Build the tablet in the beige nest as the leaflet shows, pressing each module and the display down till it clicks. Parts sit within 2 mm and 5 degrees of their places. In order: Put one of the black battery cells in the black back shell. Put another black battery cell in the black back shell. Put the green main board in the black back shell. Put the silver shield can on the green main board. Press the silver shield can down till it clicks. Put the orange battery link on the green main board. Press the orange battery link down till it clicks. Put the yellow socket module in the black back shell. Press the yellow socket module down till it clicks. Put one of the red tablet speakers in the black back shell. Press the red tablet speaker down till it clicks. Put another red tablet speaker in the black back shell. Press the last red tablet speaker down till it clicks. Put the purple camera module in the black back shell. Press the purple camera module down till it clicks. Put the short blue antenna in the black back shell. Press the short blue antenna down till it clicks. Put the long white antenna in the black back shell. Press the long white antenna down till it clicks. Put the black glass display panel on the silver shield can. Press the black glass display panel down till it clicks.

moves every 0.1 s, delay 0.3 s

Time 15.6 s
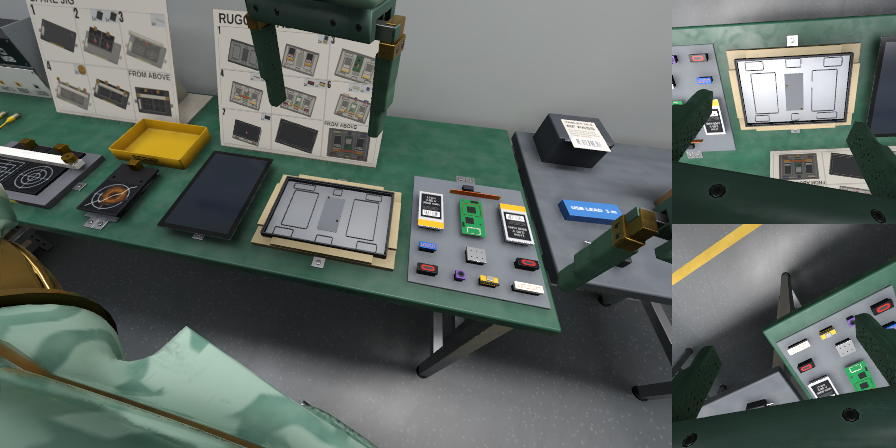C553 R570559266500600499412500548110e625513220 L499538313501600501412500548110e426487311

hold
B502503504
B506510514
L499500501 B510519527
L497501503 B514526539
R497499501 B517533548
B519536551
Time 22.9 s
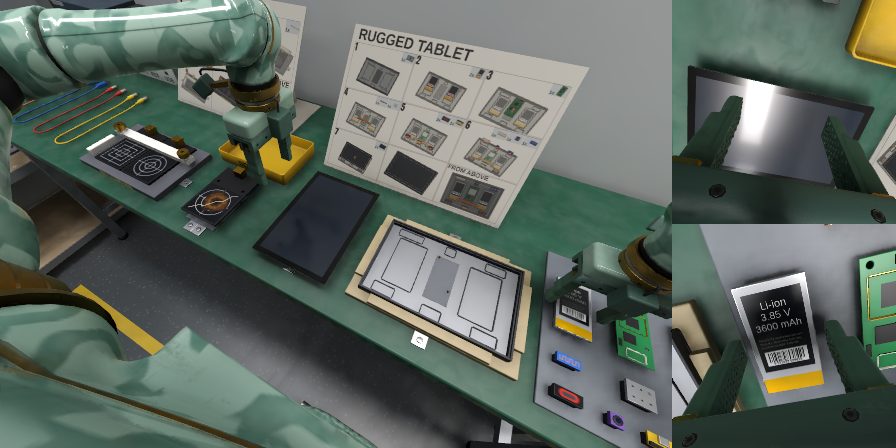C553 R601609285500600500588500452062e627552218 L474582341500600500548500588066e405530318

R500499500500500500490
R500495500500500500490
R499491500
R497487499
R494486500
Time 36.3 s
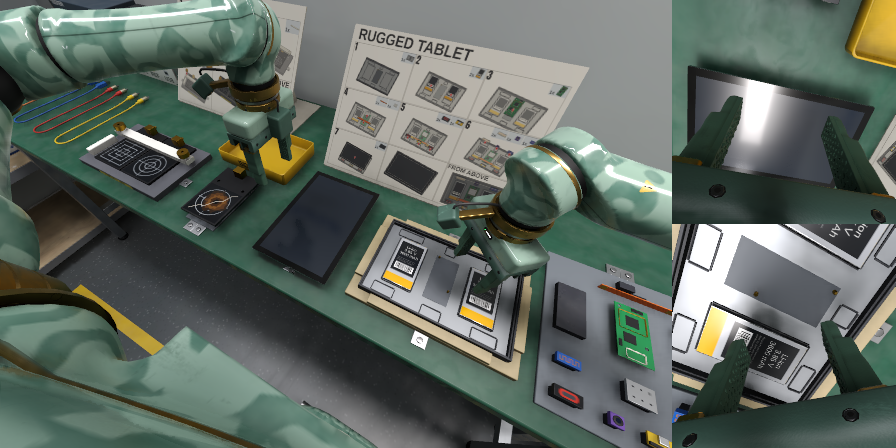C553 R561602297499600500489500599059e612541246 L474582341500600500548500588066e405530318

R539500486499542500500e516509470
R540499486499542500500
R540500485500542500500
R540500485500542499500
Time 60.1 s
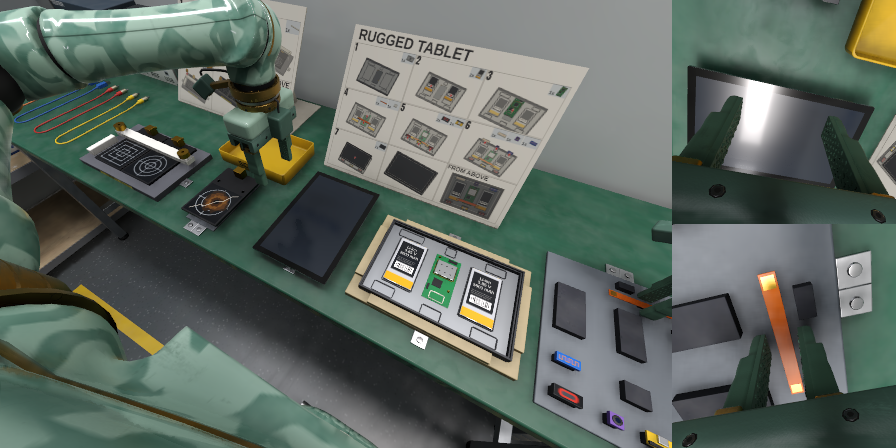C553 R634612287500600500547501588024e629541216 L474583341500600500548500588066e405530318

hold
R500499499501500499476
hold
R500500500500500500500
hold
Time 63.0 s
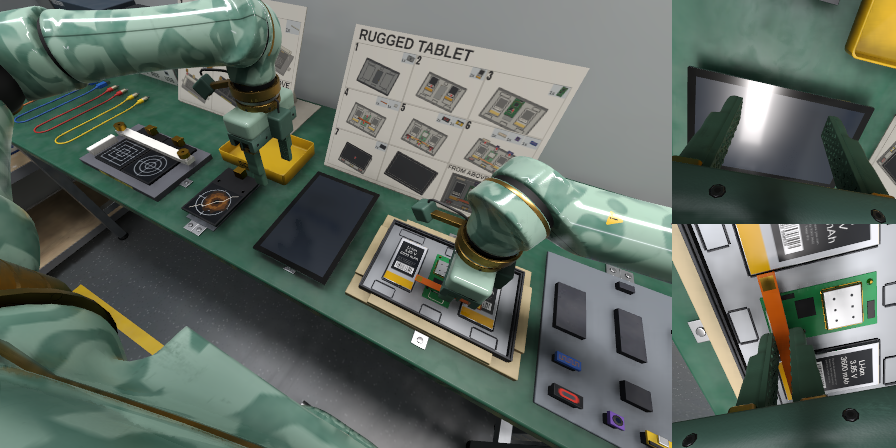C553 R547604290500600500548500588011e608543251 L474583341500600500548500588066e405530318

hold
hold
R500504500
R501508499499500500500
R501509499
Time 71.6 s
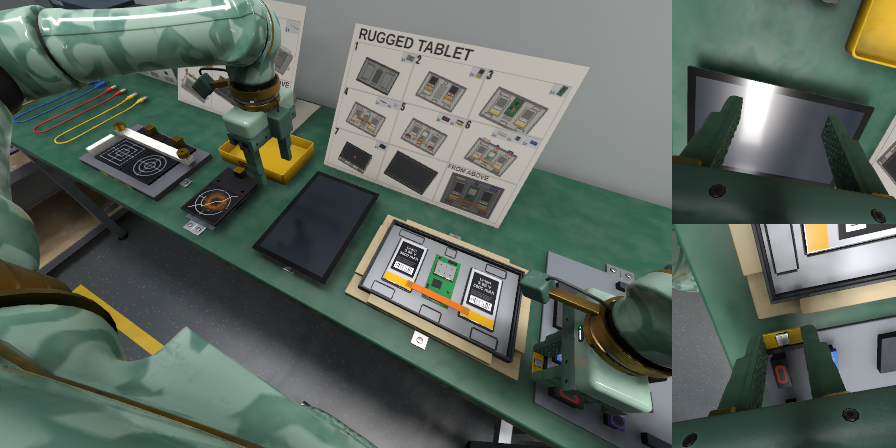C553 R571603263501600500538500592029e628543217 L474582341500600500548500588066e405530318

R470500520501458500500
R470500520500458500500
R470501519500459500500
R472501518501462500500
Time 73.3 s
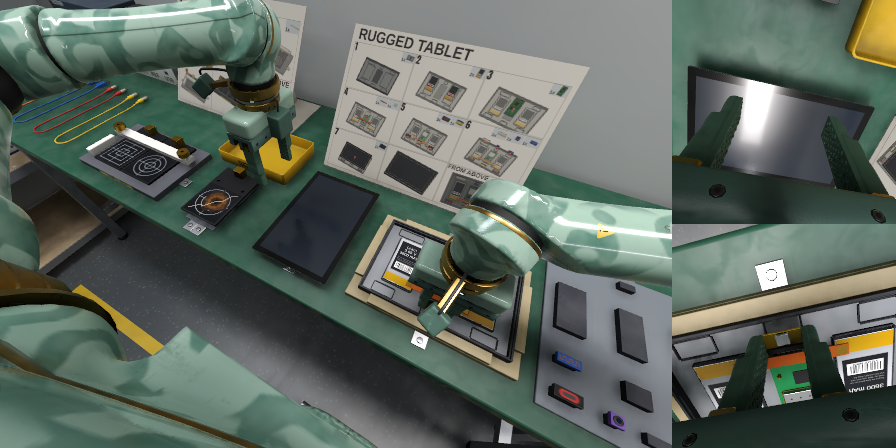C553 R542606283501600501412500548029e606535253 L474582341500600500548500588066e405530318

R500504500
R500502500
R500501499
hold
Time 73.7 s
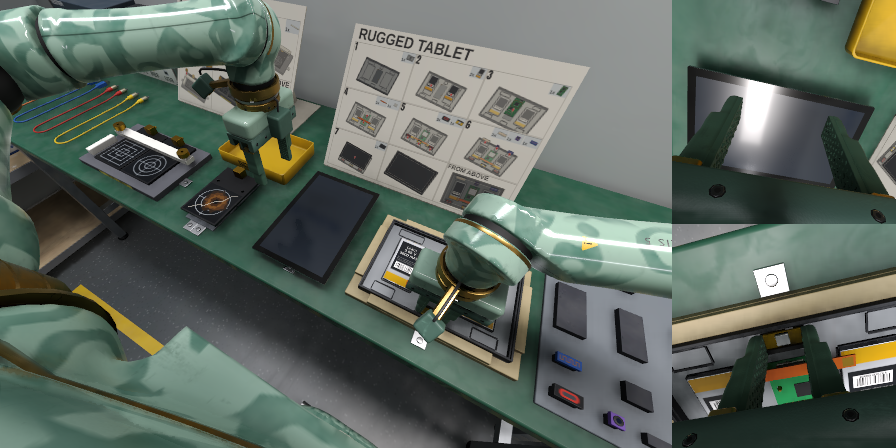C553 R542609283501600501412500548029e605537253 L474582341500600500548500588066e405530318

hold
R500500500500500500510
R500498500500500500508
R500495499
R501493498
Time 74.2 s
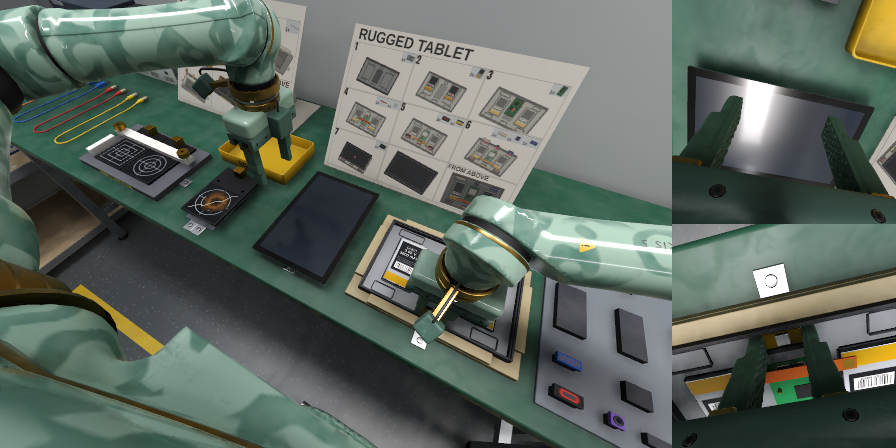C553 R542610283500600501412500548029e605537253 L474582341500600500548500588066e405530318

R507494496
R513497493
R512501493
R507503495
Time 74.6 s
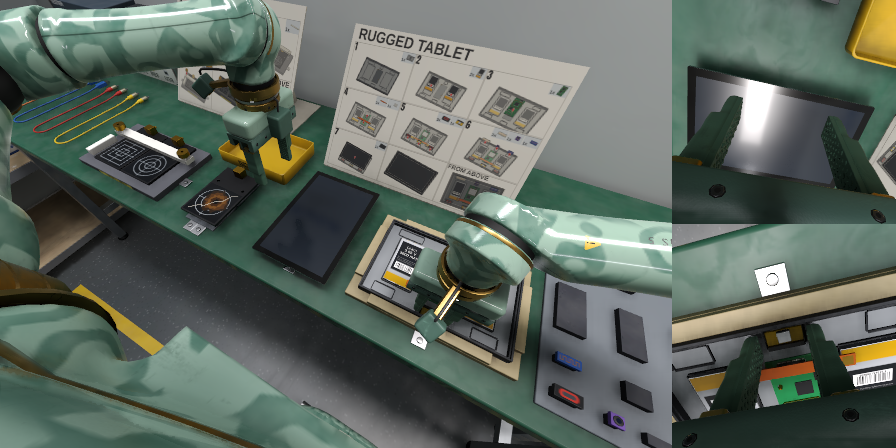C553 R542608282500600501412500548037e607536252 L474582341500600500548500588066e405530318

R503506498
R501509499
R500508500
hold
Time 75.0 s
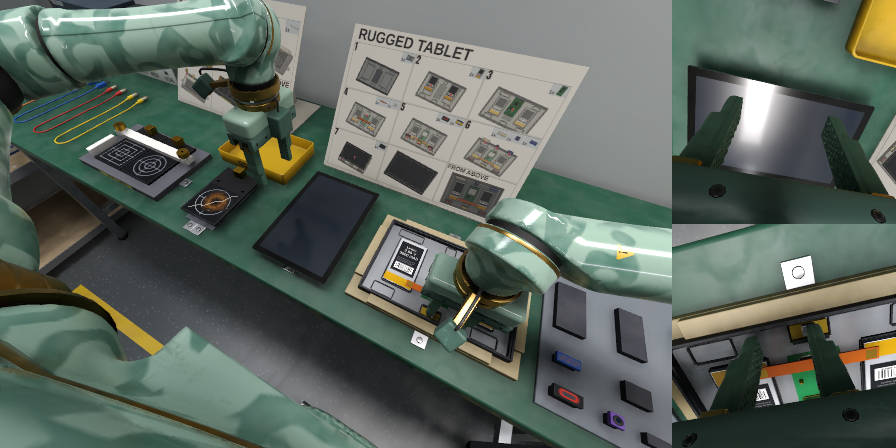C553 R546608280500600501412500547037e610536249 L474582341500600500548500588066e405530318

hold
R501502499499500499511e499504501
R501496499
R500489499
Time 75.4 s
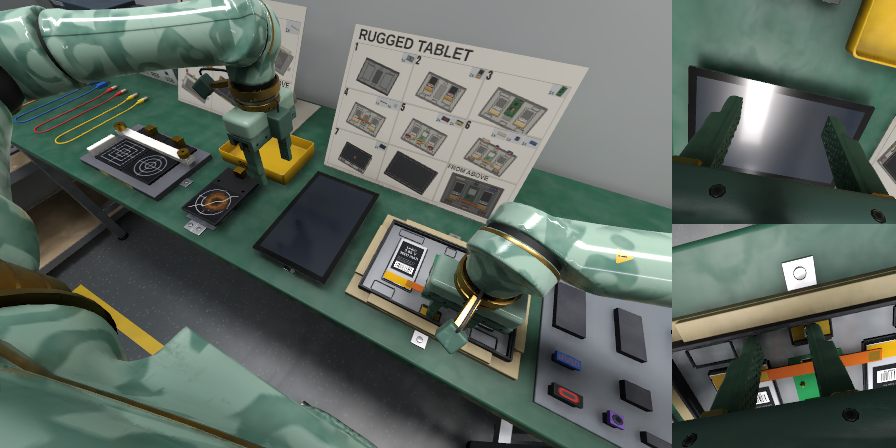C553 R546609281500600501412499547037e610537249 L474582341500600500548500588066e405530318

R503484497
R513484491
R523487484
R533492477
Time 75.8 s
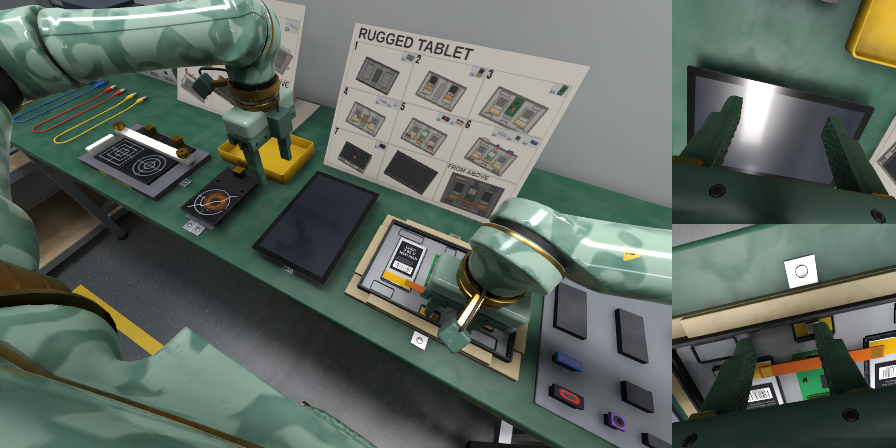C553 R547605280500600501412500547048e611534248 L474582341500600500548500588066e405530318

R540497473
R543499470
R544500470
R542500472
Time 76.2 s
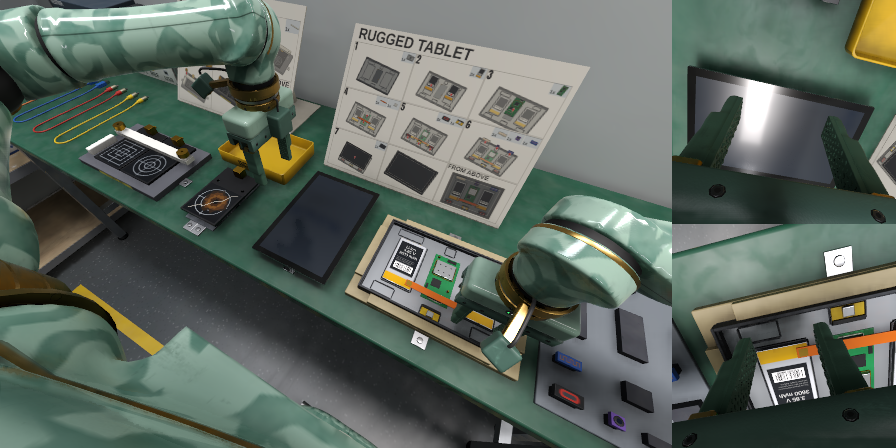C553 R558601272500600501412500547048e621531234 L474582341500600500548500588066e405530318

R537500474
R526500481
R516500489
R508500495
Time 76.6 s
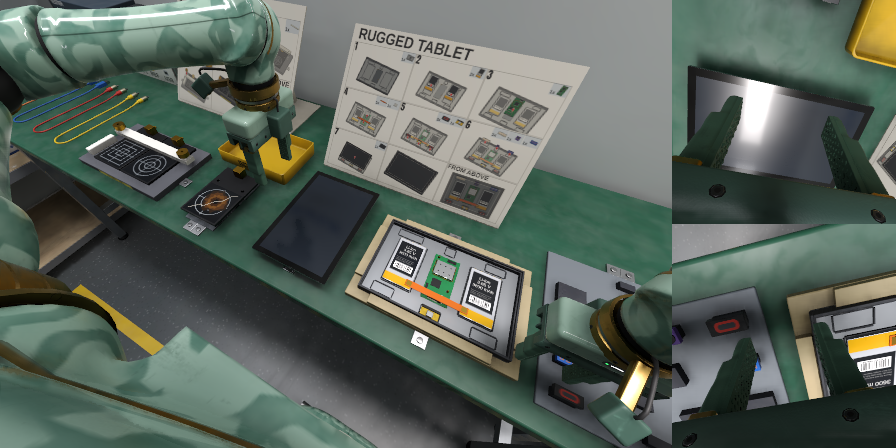C553 R575601261500600501412499547048e629530215 L474582341500600500548500588066e405530318

hold
hold
hold
R499504498
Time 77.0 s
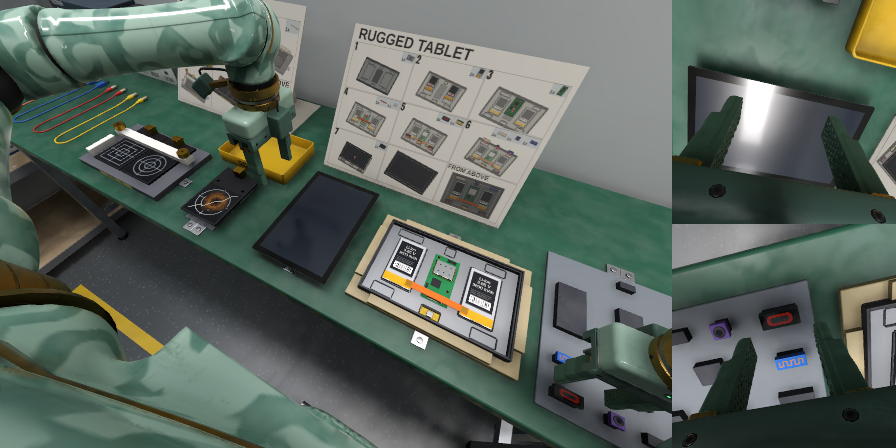C553 R583601256500600501412499547048e631530204 L474582341500600500548500588066e405530318

R499509496
R499512496
R499513497
R499512498
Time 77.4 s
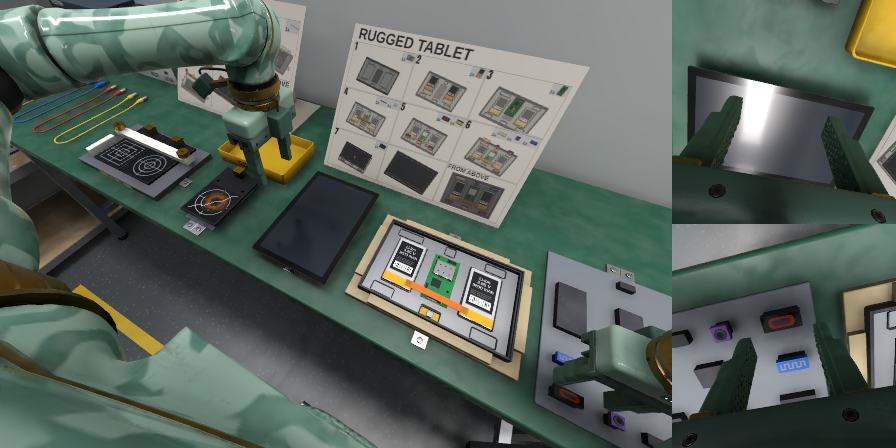C553 R583603255500600500412500547048e631531204 L474582341500600500548500588066e405530318

R500509499
R500506499
R500503499
R500501500
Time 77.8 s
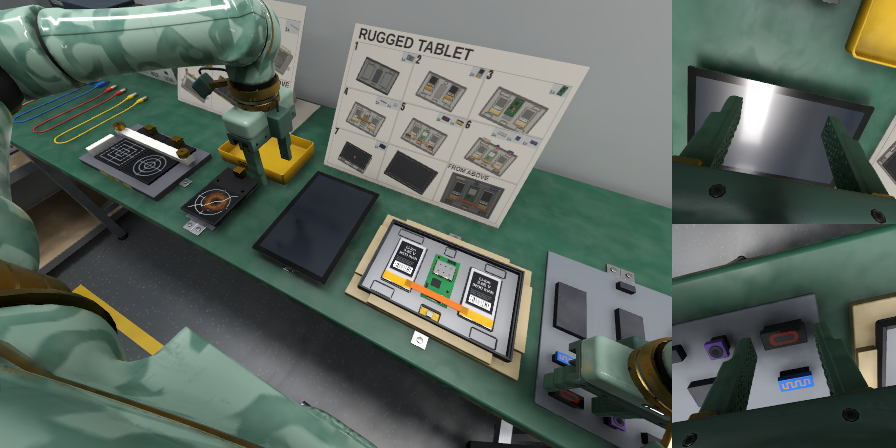C553 R582608254500600500412500547048e631533204 L474582341500600500548500588066e405530318

hold
hold
hold
R499500499500500500460
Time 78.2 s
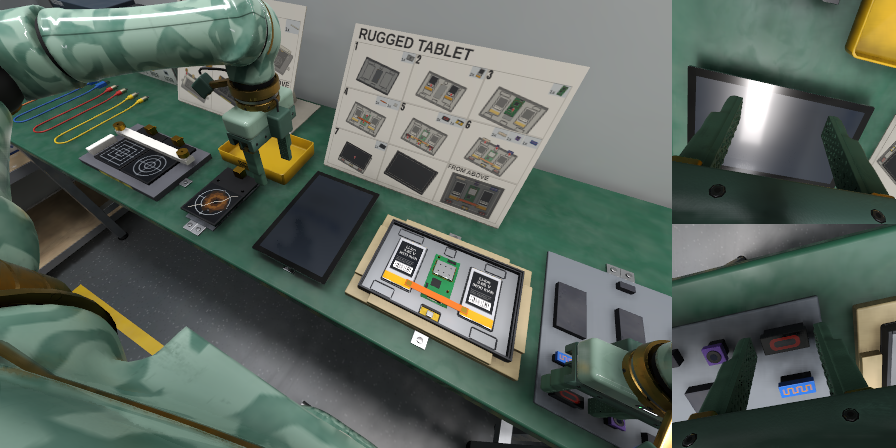C553 R583609254500600500412500547048e632534205 L474582341500600500548500588066e405530318

R499500499500500500460
R500500499499500500465
R500499500
R500497500
R500493500
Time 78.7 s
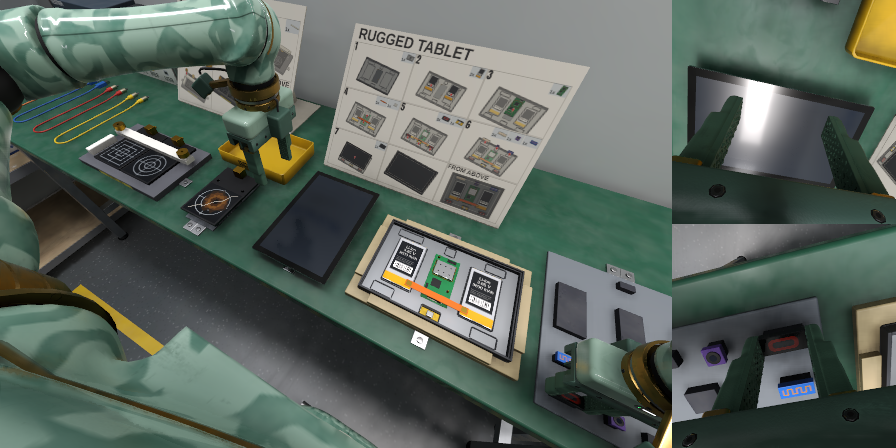C553 R582609254500600500412500547035e631534205 L474582341500600500548500588066e405530318

R499489500
R498486501
R491487505
R481490512
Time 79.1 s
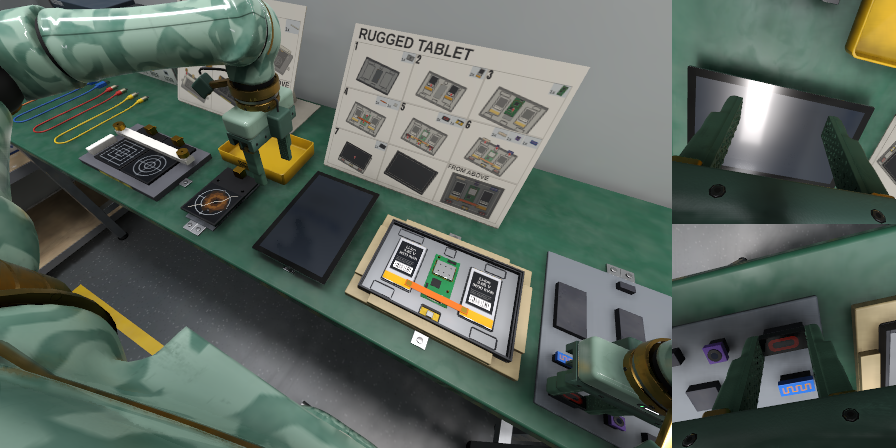C553 R582607254500600500412500547035e631532205 L474582341500600500548500588066e405530318

R470494520
R460498526
R455499530
R453500530501500501500
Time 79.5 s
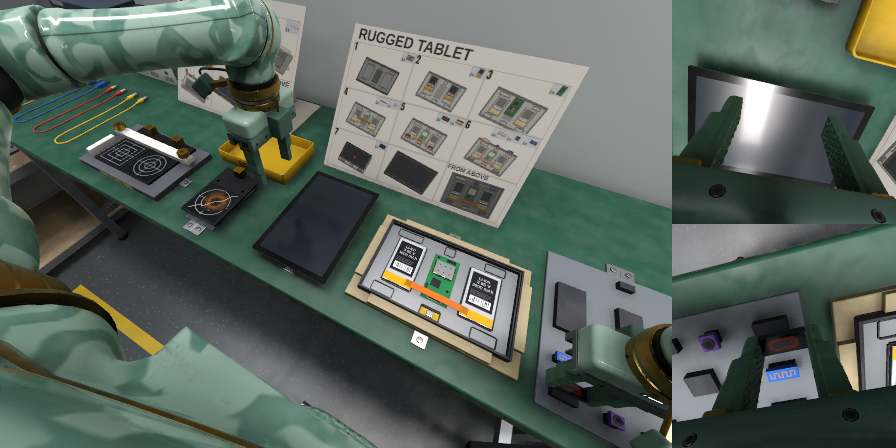C553 R577603258500600499412501548035e629531216 L474582341500600500548500588066e405530318

R452500531
R453500531
R453500532
R453501531
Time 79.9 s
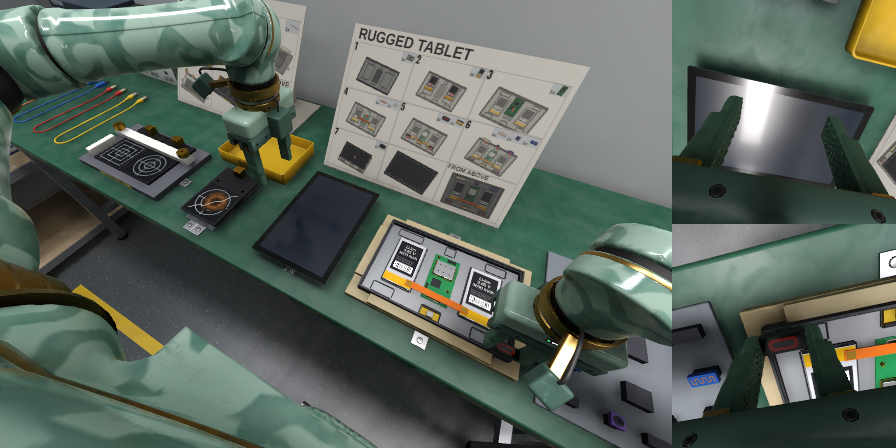C553 R560602269501600499412501547035e621532235 L474582341500600500548500588066e405530318

R455501529
R457502528
R465502523e467508520
R478501515
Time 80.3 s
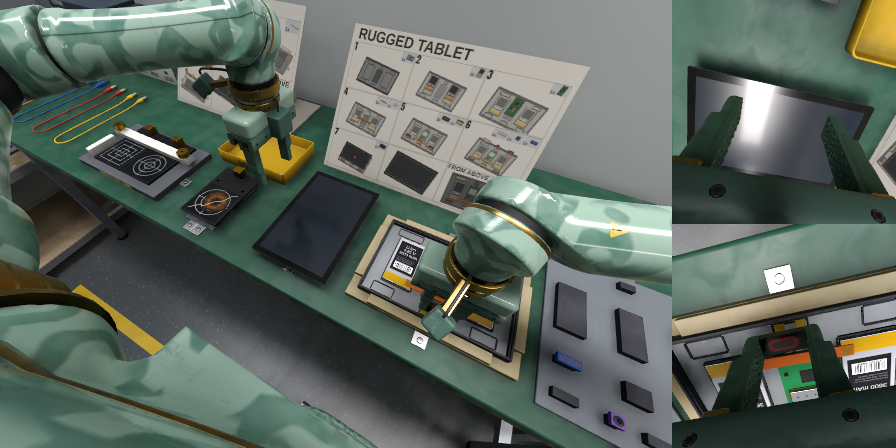C553 R537603284501600499412501547035e599534258 L474582341500600500548500588066e405530318

R488500508
hold
R500500501501501500500
hold
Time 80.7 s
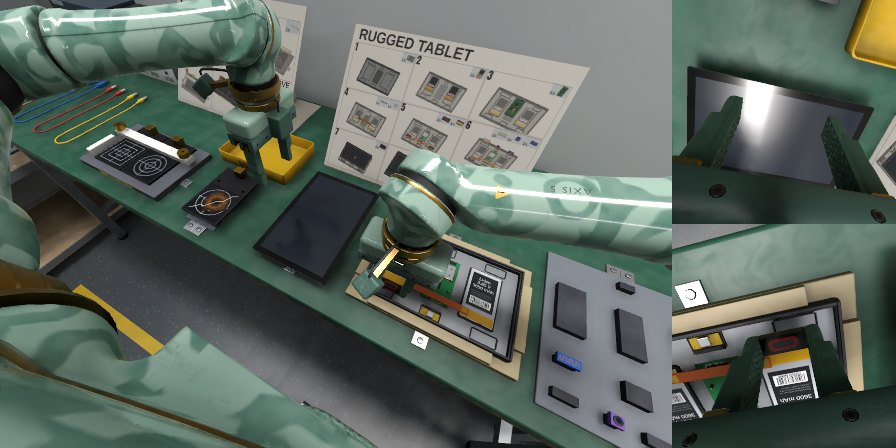C553 R525604293501600499412501547035e590536264 L474583341500600500548500588066e405530318

R500499500500500500500
hold
hold
R500505499
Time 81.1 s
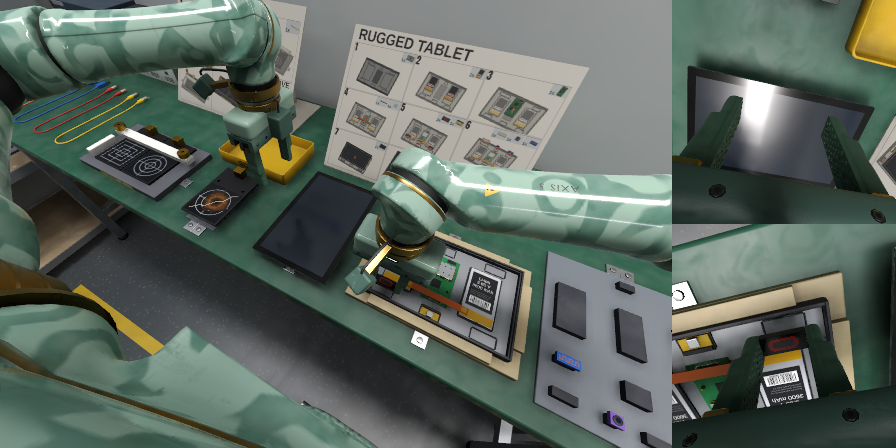C553 R523604294500600501412500548035e588536265 L474583341500600500548500588066e405530318

R499509499
R499510500
R499509500
R500507500
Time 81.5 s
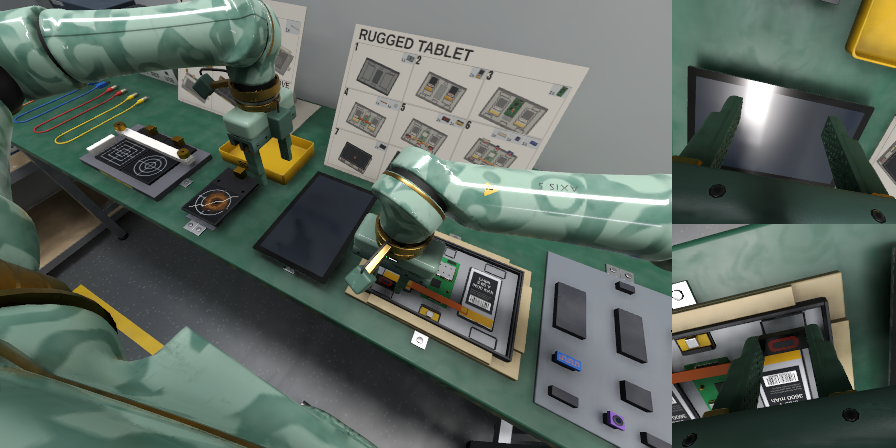C553 R523605294500600500412500548035e588537265 L474582341500600500548500588066e405530318

R500505500
R500503500
hold
R500500499
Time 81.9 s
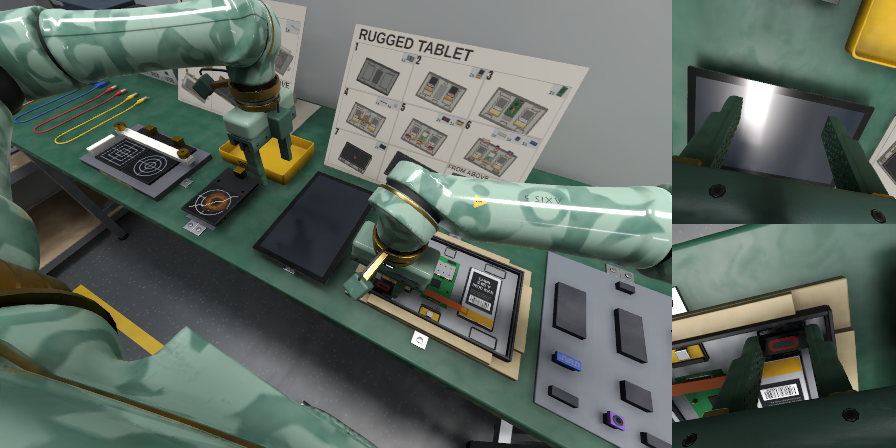C553 R523609294500600500412500548035e588539265 L474582341500600500548500588066e405530318

hold
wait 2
R500499500500499500510
R500498500500499500508
R499495499500500500500
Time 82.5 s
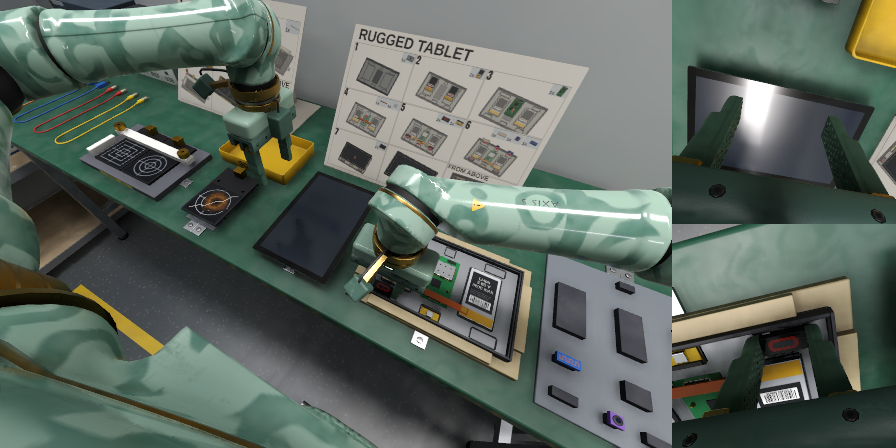C553 R523610294500600500412500548035e588540265 L474583341500600500548500588066e405530318

R501493498
R509495495
R516498492
R514500492
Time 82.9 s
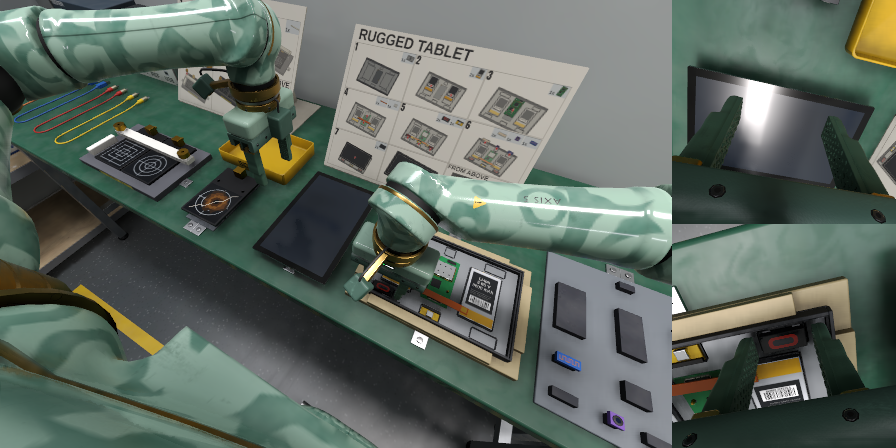C553 R523608294500600500412500547045e588539265 L474583341500600500548500588066e405530318

R507503495
R502507498
R501509499
R501508499
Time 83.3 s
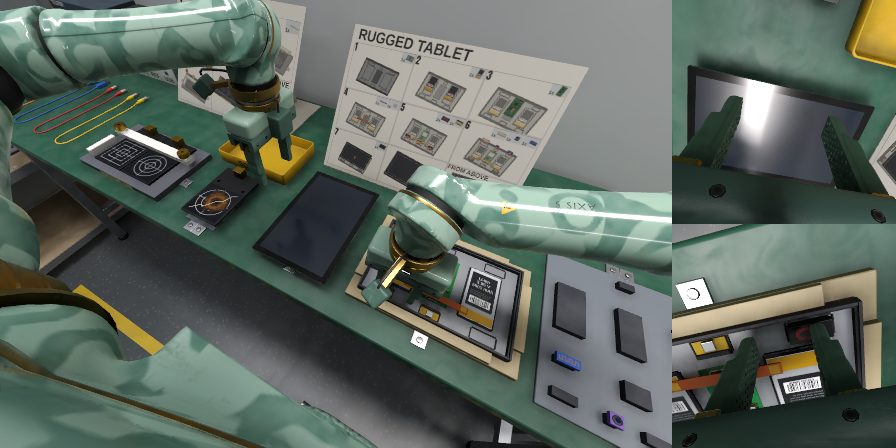C553 R528608291500600500412500547043e592538262 L474582341500600500548500588066e405530318

hold
hold
R501502500499500499505
R501496499
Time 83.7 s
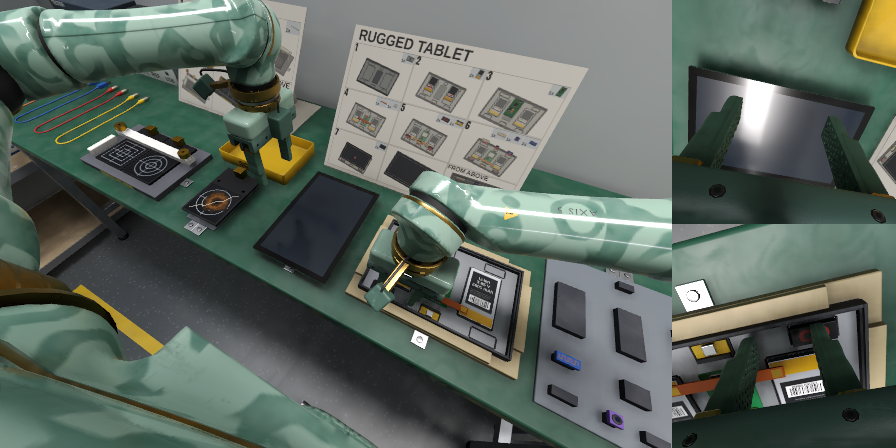C553 R528609291499600501412499547043e594539262 L474583341500600500548500588066e405530318

R501489500500501499500
R503484498500504499500
R513484493500512499500
R524487488500522499500e522498485
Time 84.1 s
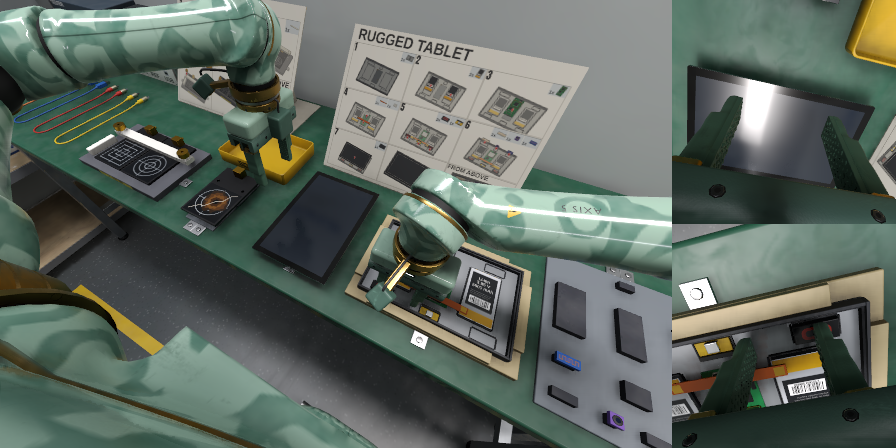C553 R529607291499600500412499548048e594537261 L474583341500600500548500588066e405530318

R534493483500531500500e531505477
R541498479499538501500e537508469
R545499477499541500500e539508463
R546500477500542500500
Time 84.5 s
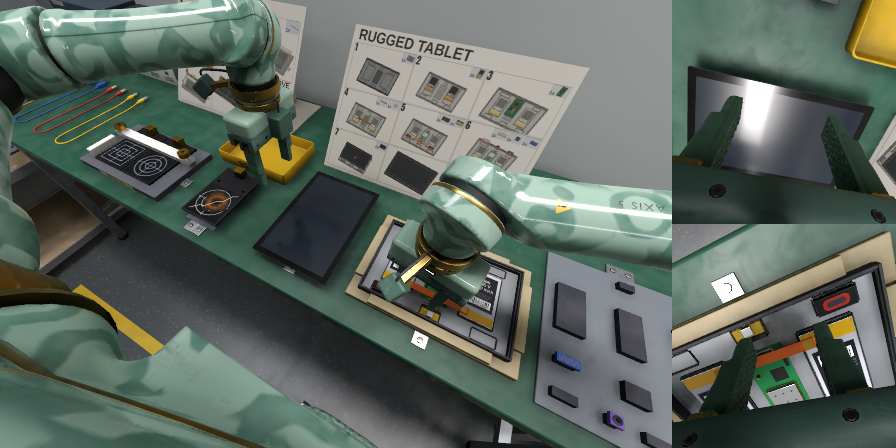C553 R538602286500600501431500572048e603536255 L474583341500600500548500588066e405530318

R546500477500542500500
R546500477499542500500
R546500477499542500500
R546500477500542500500
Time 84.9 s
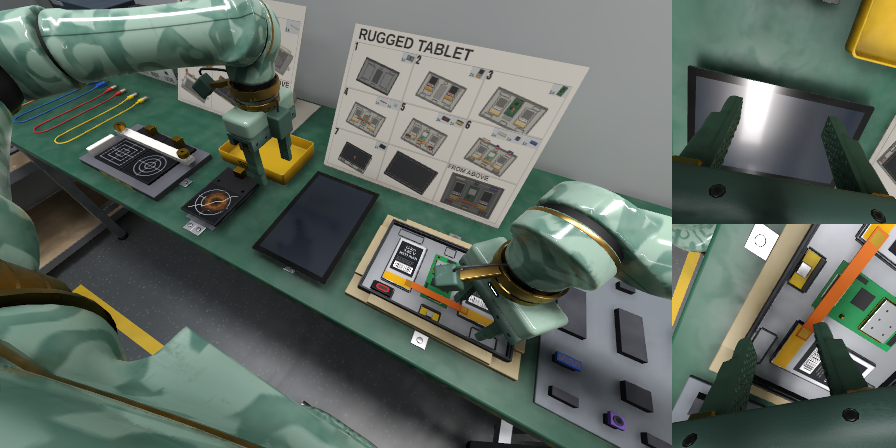C553 R556601277500600501480499598048e616539242 L474582341500600500548500588066e405530318

R546500476500542499500
R545500477499541500500
R546500477499542500500
R546500477500542500500
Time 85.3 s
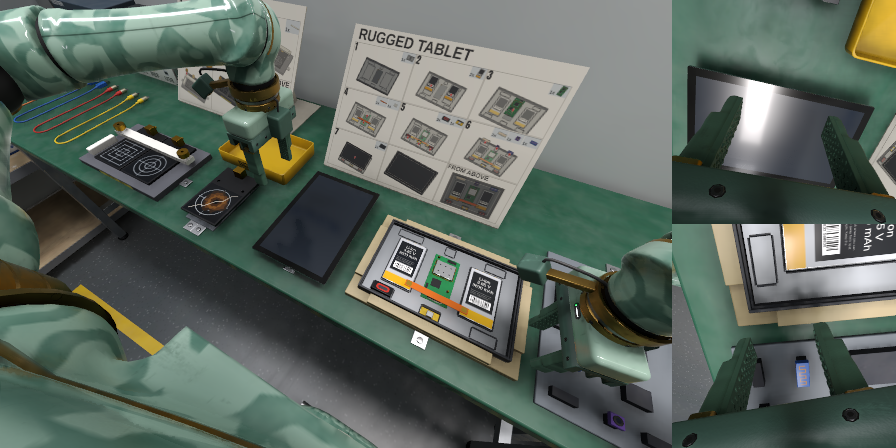C553 R579601266500600500550500587048e629541214 L474582341500600500548500588066e405530318

R545499477500541499500
R545499477500541499500
R545500478500542500500
R545500478500541500500
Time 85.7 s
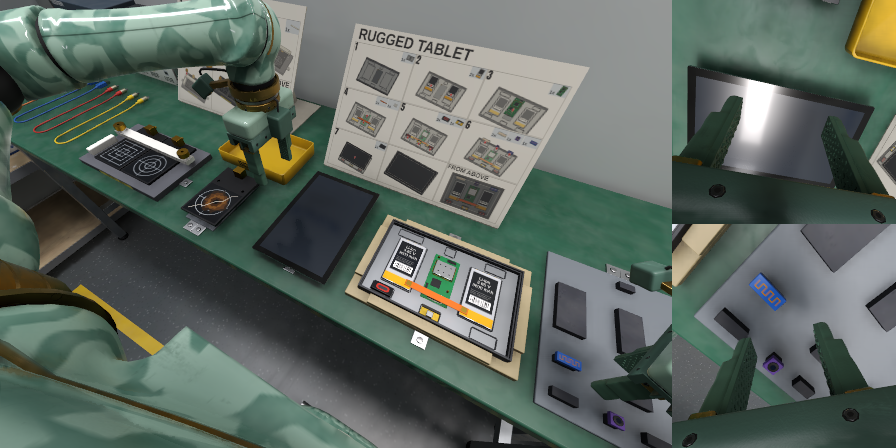C553 R596601257499600500589500546048e632542197 L474582341500600500548500588066e405530318

R543499479500538500500
R537499481500534500500
R527500486500525500500
R517500491500515499500
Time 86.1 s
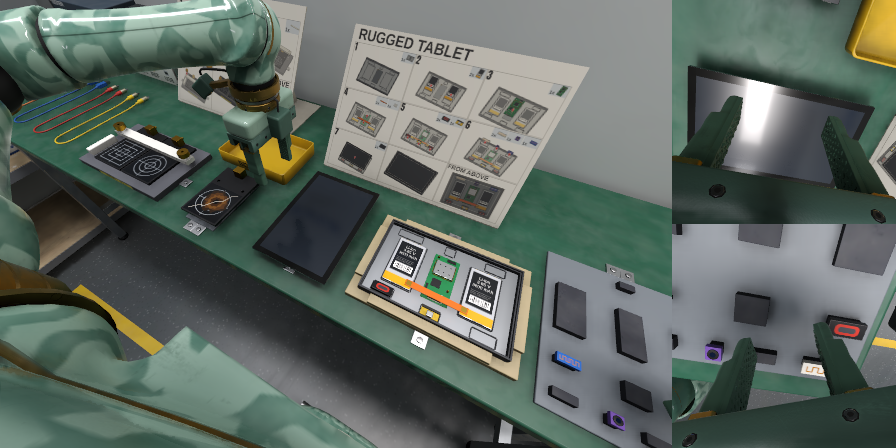C553 R618601247499600500598501478048e630539175 L474582341500600500548500588066e405530318

R508499496499507499500
hold
R500500500500500500500
hold
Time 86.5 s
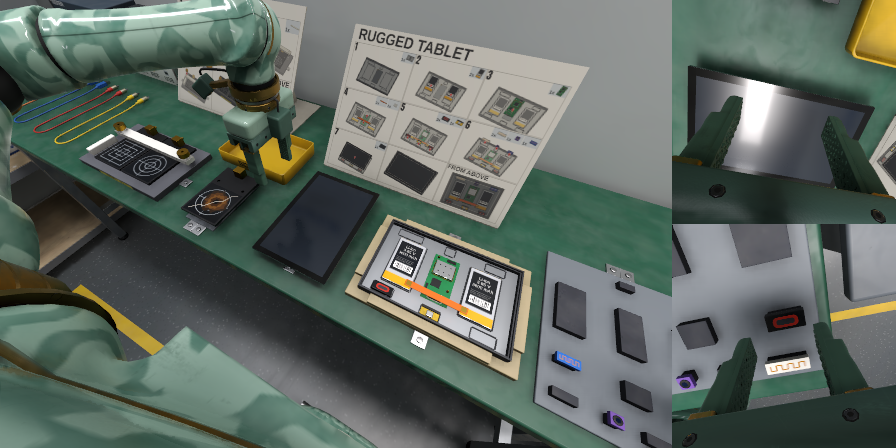C553 R627601242500600500588500452048e628538171 L474582341500600500548500588066e405530318

hold
hold
R500504501
R501509502
R501512502
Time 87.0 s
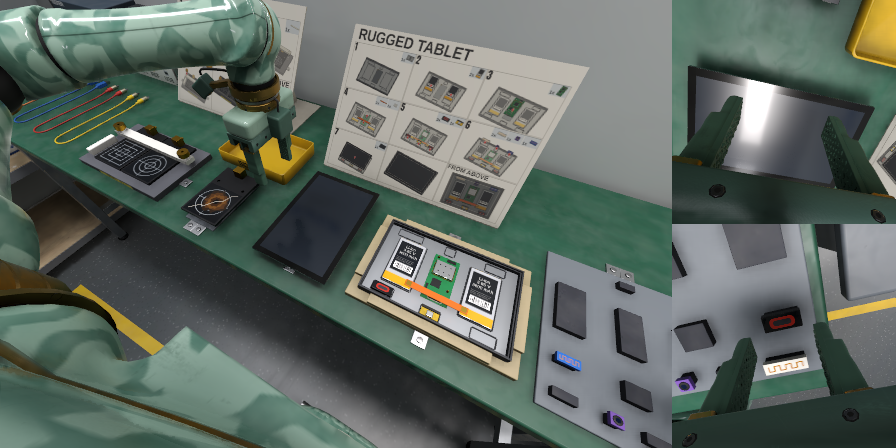C553 R627601242500600500588500452048e628538171 L474582341500600500548500588066e405530318

R501513502
R501512502
R500509501
R500506500
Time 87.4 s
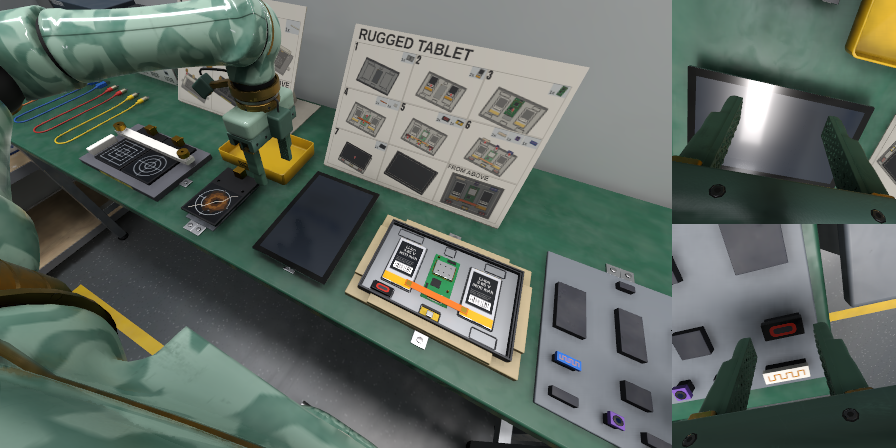C553 R627606243500600500588500452048e629539172 L474582341500600500548500588066e405530318

R500503500
hold
hold
R500500499500500500460
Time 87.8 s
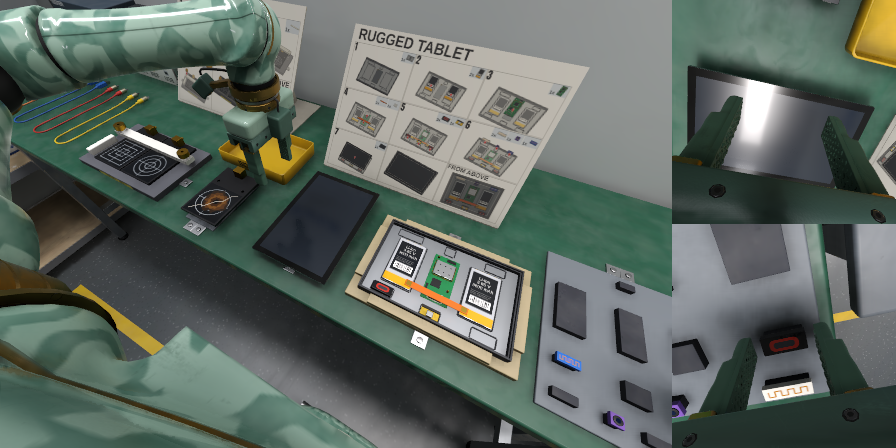C553 R628609244500600500588500452048e629540173 L474582341500600500548500588066e405530318

R500500499500500500460
R500499499500500500465
hold
hold
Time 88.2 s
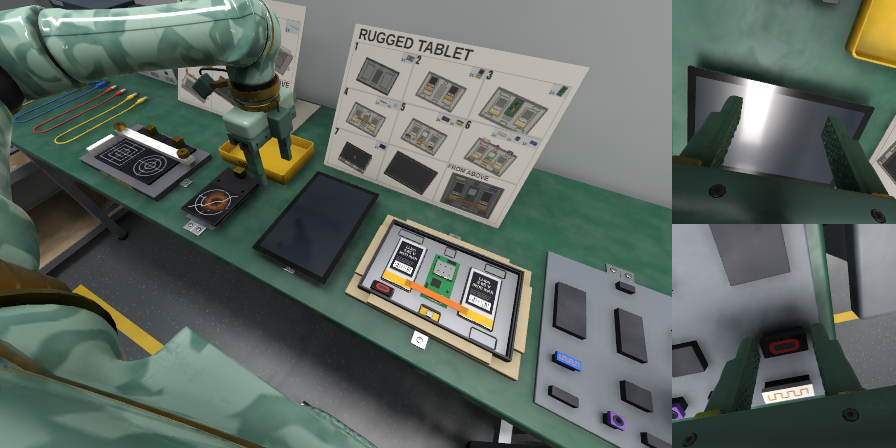C553 R628610244500600500588500452035e629540173 L474582341500600500548500588066e405530318

R499495500
R499491500
R498488500
R495486502
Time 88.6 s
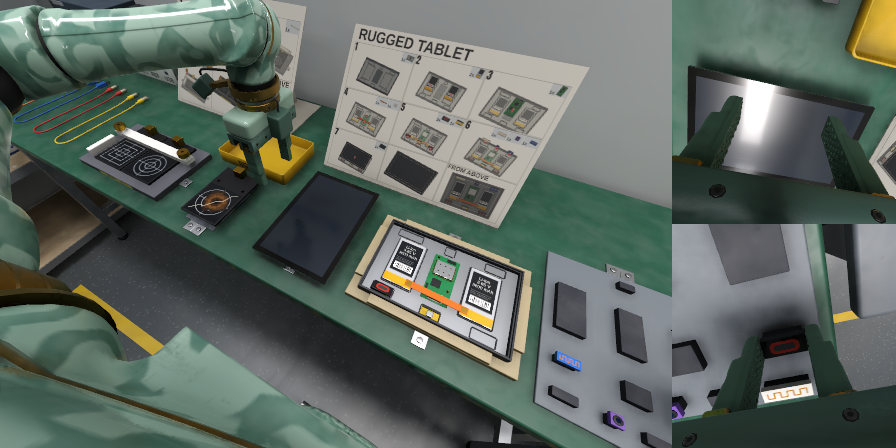C553 R628609244500600500588500452035e629540173 L474582341500600500548500588066e405530318

R485488507
R473492512
R460496518
R452499522e506506533
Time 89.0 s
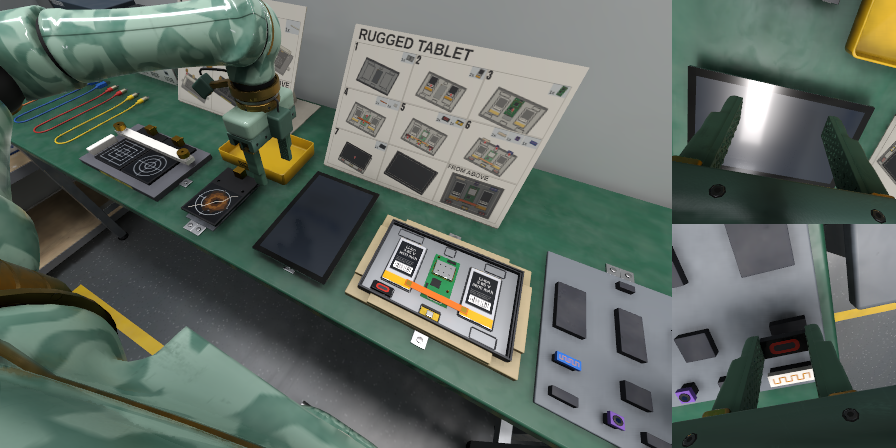C553 R625604245500600500588500452035e629539174 L474582341500600500548500588066e405530318

R448500523
R446499523
R447500523
R447500523
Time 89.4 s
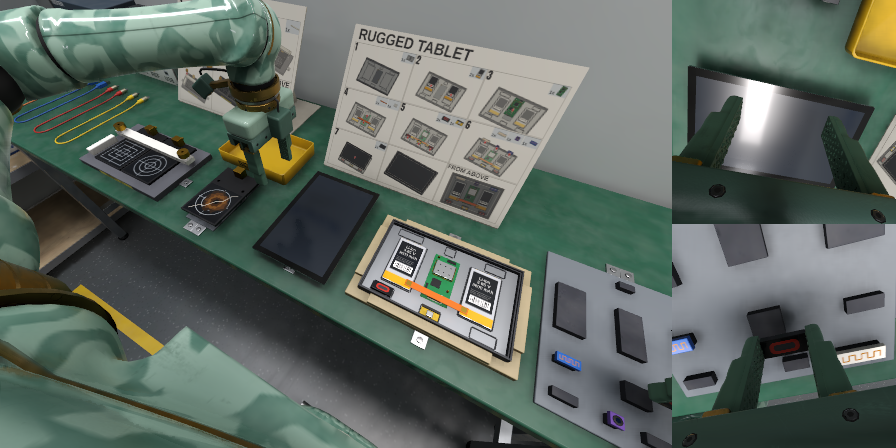C553 R605603254500600500588499452035e631542187 L474582341500600500548500588066e405530318

R446501524
R447501524
R451501522
R455501519
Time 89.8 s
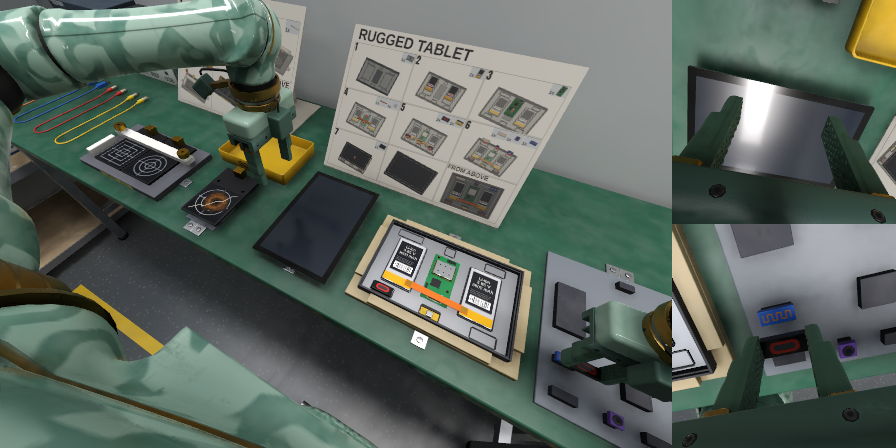C553 R581603265501600499588499452035e629548211 L474582341500600500548500588066e405530318

R468501513
R480501508
R491500504
hold
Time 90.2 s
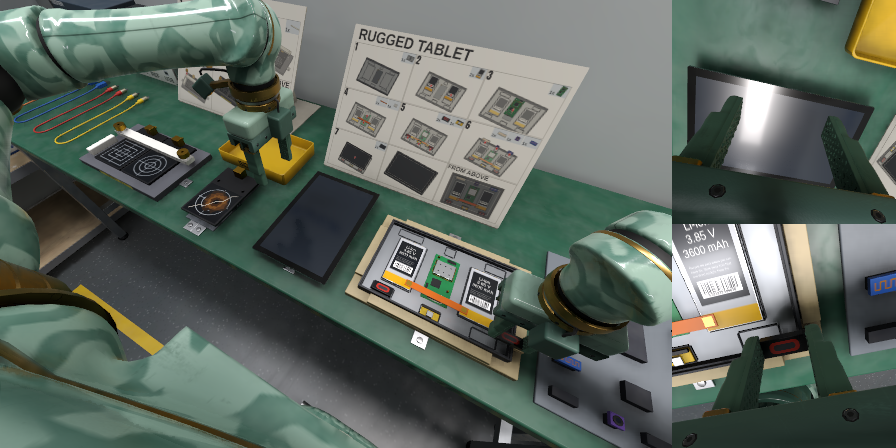C553 R563603273501600499588499453035e621552231 L474582341500600500548500588066e405530318

hold
hold
hold
R500504499
R499509499
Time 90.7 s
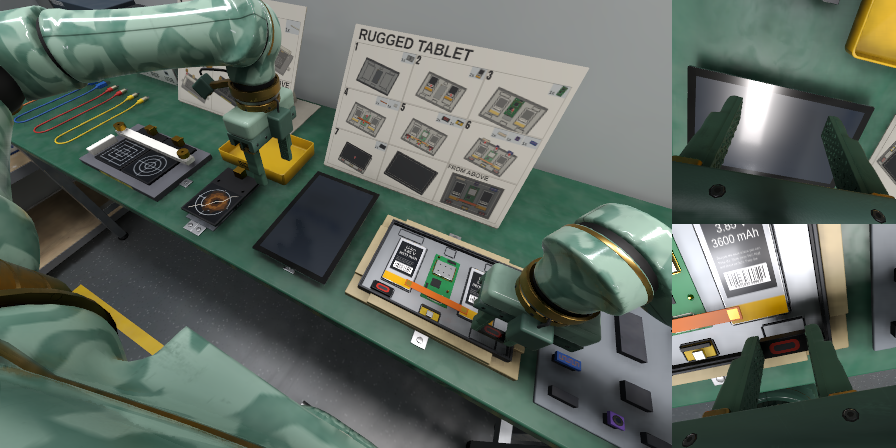C553 R560604274500600500588500453035e620552233 L474582341500600500548500588066e405530318

R499511499
R500510499
R500508499
R500505500
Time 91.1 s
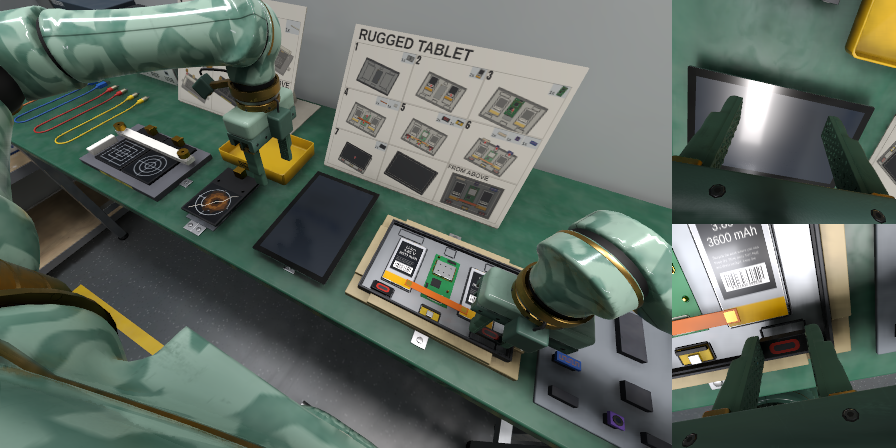C553 R560606274500600500588500453035e619554233 L474582341500600500548500588066e405530318

R500502500
R500501500
hold
hold
